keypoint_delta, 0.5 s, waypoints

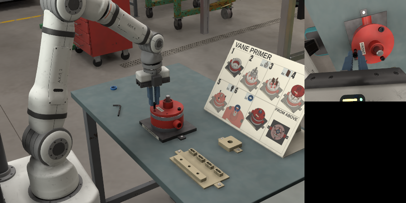R -23 659 1313, 0 100 -1, 92 0 39, 12. Camera 1632, -2 45 89, 100 4 0

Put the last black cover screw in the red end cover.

R500506500511500505489500495
